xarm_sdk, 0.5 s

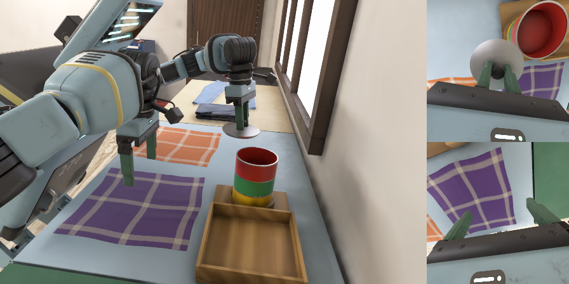R 375 -161 186, -1 0 -100, 0 -100 0, 110. L 570 123 204, 13 -5 -99, -31 -95 1, 24. Base. Camera 613 -674 498, -14 90 -41, 98 18 5
right.set_servo_cartesian([375.1, -160.9, 185.9, 179.8, 0.4, 0.3])
right.set_gripper_position(850)
left.set_servo_cartesian([570.4, 122.7, 203.8, 179.5, -8.3, -17.8])
left.set_gripper_position(188)
base.move(0.0, 0.0, 0.0)

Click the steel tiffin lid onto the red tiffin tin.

right.set_servo_cartesian([375.5, -160.9, 185.8, 179.8, 0.4, 0.3])
left.set_servo_cartesian([619.7, 29.6, 206.3, 179.5, -8.4, -22.4])
left.set_gripper_position(0)
base.move(-0.1, 0.1, 0.0)
